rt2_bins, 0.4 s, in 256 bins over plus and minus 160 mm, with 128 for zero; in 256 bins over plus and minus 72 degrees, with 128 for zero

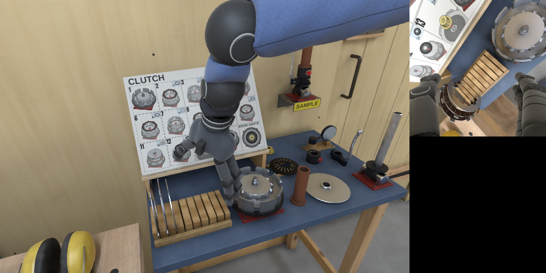R 869 64 160, 32 6 -95, -83 -46 -31, 152, tips 0 -92 177, 15 90 178, -15 91 178. Base. Camera 438 233 535, 80 -33 -50, -41 -91 -6

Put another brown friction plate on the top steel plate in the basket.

0 138 193 134 168 161 102 0 128 128 128 128 128 128 128 128 128 128 128 128
